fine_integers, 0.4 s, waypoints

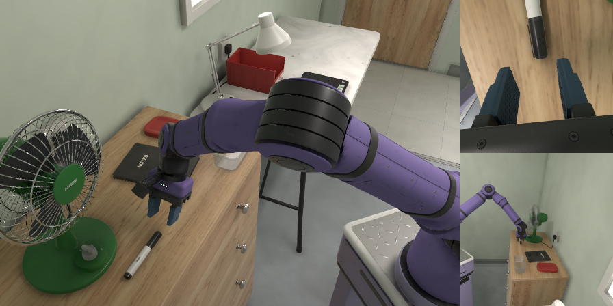R 766 -411 1018, 33 22 -92, 71 -70 9, 42. Camera 839 244 1756, -26 -71 -65, -94 34 0
76617,-41123,101837,-27643,-11818,-6139,4170

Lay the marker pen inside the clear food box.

81985,-36640,99129,-27657,-11805,-6142,4170
